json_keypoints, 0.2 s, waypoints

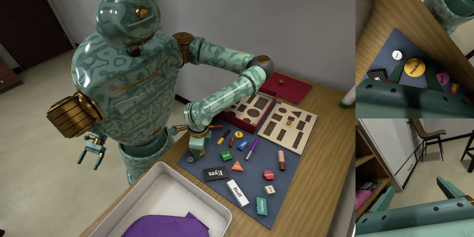R -132 -323 497, 36 -89 -28, -93 -36 -4, 110. L 391 21 761, 0 0 -100, -50 87 0, 52. Base. Camera 620 -271 1367, -50 45 -74, 74 67 -9
{"right": {"points": [-174.8, -216.5, 530.7, -71.3, -299.9, 499.5, -192.4, -346.9, 494.3]}, "left": {"points": [391.3, 20.7, 881.4, 373.3, 52.2, 761.6, 409.3, -9.8, 761.3]}, "base": [0.0, 0.0, 0.000]}

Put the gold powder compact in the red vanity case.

{"right": {"points": [-174.7, -216.5, 530.7, -71.3, -299.9, 499.5, -192.4, -346.8, 494.3]}, "left": {"points": [391.7, 20.7, 881.1, 375.1, 49.6, 761.3, 408.1, -7.3, 761.0]}, "base": [-0.1, 0.1, 0.000]}
